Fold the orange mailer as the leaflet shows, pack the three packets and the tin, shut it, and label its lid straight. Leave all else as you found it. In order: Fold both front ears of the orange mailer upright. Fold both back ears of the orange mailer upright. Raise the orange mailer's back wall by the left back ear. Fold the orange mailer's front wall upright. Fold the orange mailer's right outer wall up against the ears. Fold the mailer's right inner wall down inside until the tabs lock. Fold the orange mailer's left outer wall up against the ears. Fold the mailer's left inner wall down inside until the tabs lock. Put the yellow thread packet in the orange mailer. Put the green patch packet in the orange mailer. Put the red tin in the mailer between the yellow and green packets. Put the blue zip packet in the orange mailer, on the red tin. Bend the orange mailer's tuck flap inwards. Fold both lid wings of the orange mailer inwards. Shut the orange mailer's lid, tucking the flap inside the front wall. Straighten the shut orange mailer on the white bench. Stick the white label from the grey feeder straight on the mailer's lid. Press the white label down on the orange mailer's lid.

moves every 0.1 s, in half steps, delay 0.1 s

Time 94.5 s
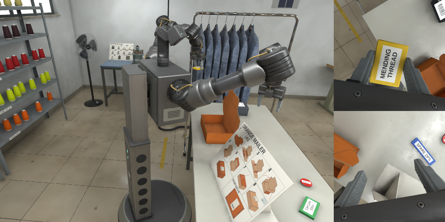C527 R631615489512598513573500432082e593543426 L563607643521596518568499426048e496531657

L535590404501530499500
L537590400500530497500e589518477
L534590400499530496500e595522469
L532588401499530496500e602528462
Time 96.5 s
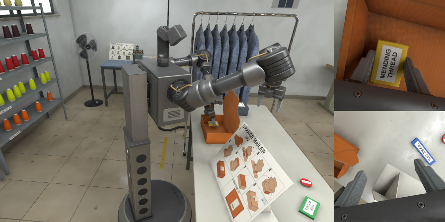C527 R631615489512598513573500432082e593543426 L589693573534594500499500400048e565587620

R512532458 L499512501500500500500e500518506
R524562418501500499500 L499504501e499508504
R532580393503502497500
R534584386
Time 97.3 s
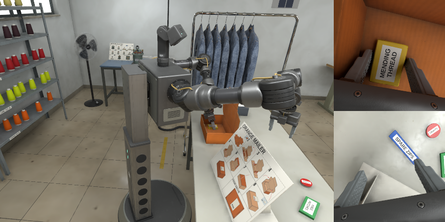C527 R641639457513598515572501431082e588566403 L588695573534594500499501400058e565588620

R532582390501500496500e478576454 L501428499
R534582389e478572460 L500412500
R532582390503502497500e482564470 L500402500
R532580390e489556480 L496404510
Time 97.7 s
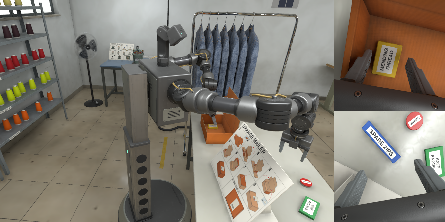C527 R647654438514598516572500431082e585576397 L588683573534594500499500400058e564579621

R532580393500502497500e496550490 L480432548500500503500
R534580392500502497500e504542496 L462462590500500506496
R535580393501502496500e514542506 L449480620498500507500
R532574401e525538517 L446482625498500507494
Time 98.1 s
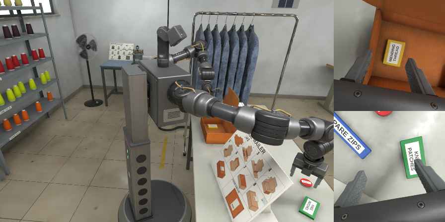C527 R654671415515597517571501430082e584587394 L585669581533594500499500400058e556566630

R522550434 L445486624501500507500
R512520472 L446482620501500507500
L448482618501500507500
R500496503 L449484611500500506500e383518598
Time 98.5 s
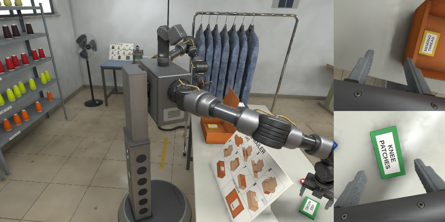C527 R658681401516597518571501430082e588592397 L573664608528596500499500400052e532564659

L467490575
L485496531500500503497
hold
L504500496
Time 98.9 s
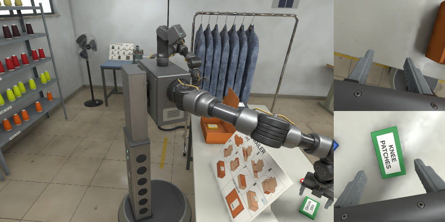C527 R658680402517597517571500430082e588592397 L567663621526597499499499400049e522566667

hold
hold
hold
hold
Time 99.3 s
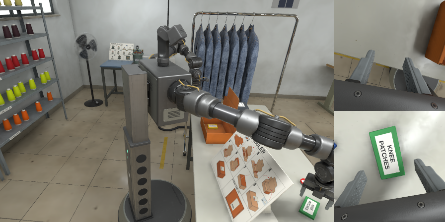C527 R658681402517597517571500430082e588592397 L567663620526597499499500400049e522566667

hold
hold
hold
hold
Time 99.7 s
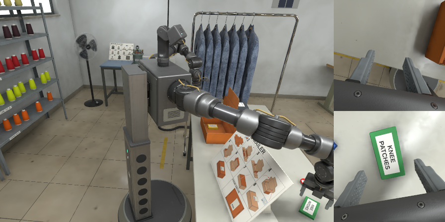C527 R658681402517597517571500430082e588592397 L568663620526597500499500400049e522566667

R500500503 L500500503
R503502503 L500500503
hold
hold
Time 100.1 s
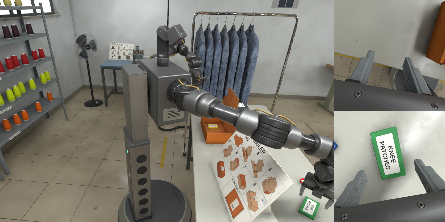C527 R658681402517597517571500430082e588592398 L567663621526597500499500400049e522566667

hold
R504526507
R510556513
R511572514499500499500
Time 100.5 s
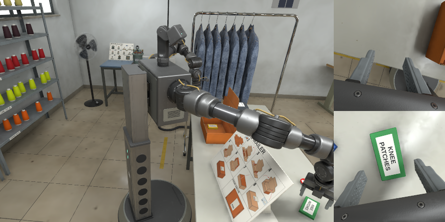C527 R659684403517597517571500430082e590594399 L567663621526597500499500400049e522566667

R513566513499500499492
R508546509
R504526504
R501510501
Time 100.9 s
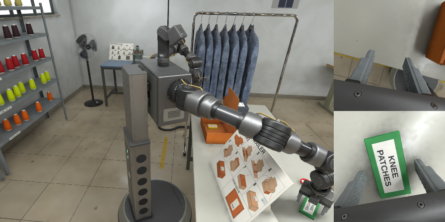C527 R661696405517597517571500430076e593599403 L568663621526597500499500400049e522566667

hold
hold
R500500500500500500491
hold
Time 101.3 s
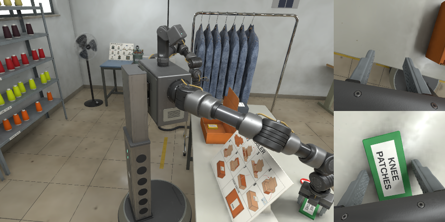C527 R661697405517597517571500430067e593600403 L567663621526597500499500400049e522566667

R500498500500500500490
hold
R500500500500500500490
R499500501500500500490
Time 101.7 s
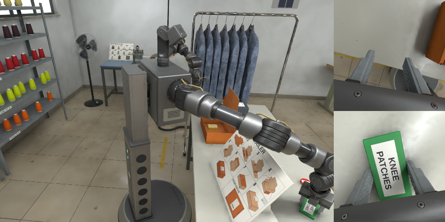C527 R661696405517597517571500430057e593600403 L567663621526597500499500400049e522566667

R499500501500500500490
hold
R500498500
R500486500
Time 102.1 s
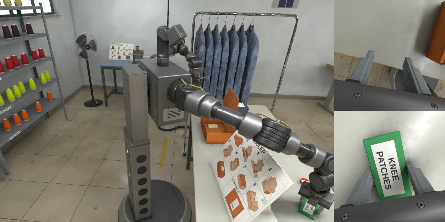C527 R661697405517597517571500430056e593600403 L567663621526597500499500400049e522566667

R500474500
R499468499
R499470499
R499482499
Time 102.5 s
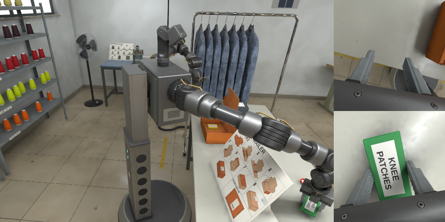C527 R661692405517597517571500430056e592597402 L567663621526597500499500400049e522566667

R500492500
hold
hold
hold
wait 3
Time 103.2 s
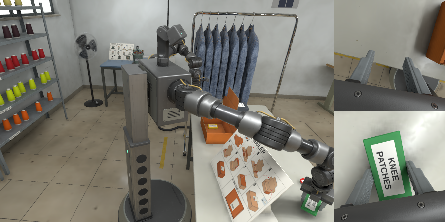C527 R661690405517597517571500430056e592596401 L567663621526597500499500400049e522566667

R483468539500506500500
R465434579500510500500
R455412603500512500500
R451410604501512501500
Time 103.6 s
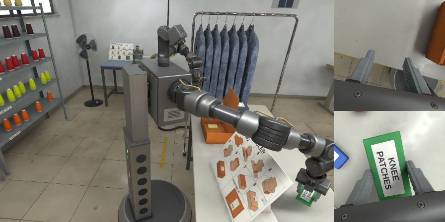C527 R657683415518597516568499426056e588593397 L568663621526597500499500400049e522566667

R451414604501512501500
R453416604501512501500e493470498
R455416603500512503500
R452414603500512503500
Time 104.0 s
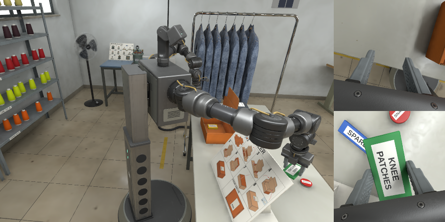C527 R647663437520597514560499420056e583586394 L568663621526597500499500400049e522567667

R451414604500512503500e522456523
R452414605500512503500e529434536
R453416604500512503500e531414546
R453414604500512503500e529400558
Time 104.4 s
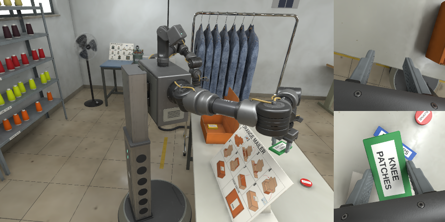C527 R637647457520597512553500415056e588575400 L567663621526597500499500400049e522566667

R452414603500512503500e525398565
R451414604500512503500e519396571
R448416604500512503500e515396581
R446420603500512503500e510404585
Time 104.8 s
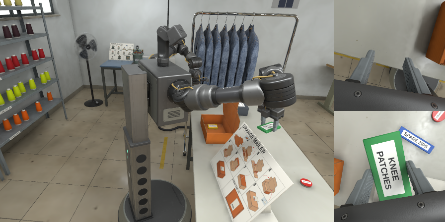C527 R629632475521597511547500412056e592560410 L567663621526597500499500400049e522566667

R439428601500512500500e506414586
R432436602500512500500e503422589
R421448602501512501500e499426593
R411456601500512503500e493430599
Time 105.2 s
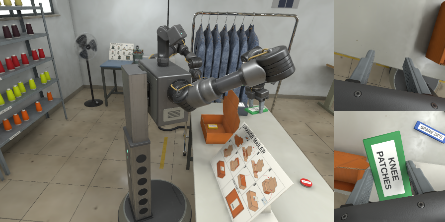C527 R617618495522597509539499408056e593542427 L568663621526597500499500400049e522566667

R404464599500514503500e487432605
R401468599501514501500e480436609
R401470599501512501500e473440613
R400470598501512501500e466444614
